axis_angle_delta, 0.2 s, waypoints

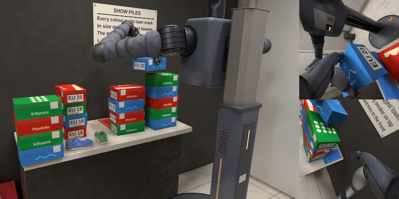R 424 -267 366, 7 -11 -99, 85 53 0, 96, tips 15 -25 116, 21 118 116, 4 120 117, -12 119 113, -27 112 96. L 461 42 403, 25 -51 -82, 95 30 10, 96, tips 14 16 120, 21 -110 120, 4 -108 124, -13 -107 121, -28 -104 102. Base. Camera -664 855 508, 78 -57 -23, -58 -81 4

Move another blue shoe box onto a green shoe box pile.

right position: 0.0 0.0 0.0; rotation: 1.00 0.01 0.09 0.1; thumb: 0.0 0.0 0.0; index: 0.0 0.0 0.0; middle: 0.0 0.0 0.0; ring: 0.0 0.0 0.0; little: 0.0 0.1 -0.1
left position: -2.1 -7.6 -1.0; rotation: -0.01 -0.02 -1.00 13.2; thumb: -0.4 -0.8 0.1; index: 0.0 0.4 0.2; middle: 0.0 0.8 0.1; ring: 0.0 0.7 0.2; little: 0.0 0.1 0.0
base: 0.0 0.0 0.0
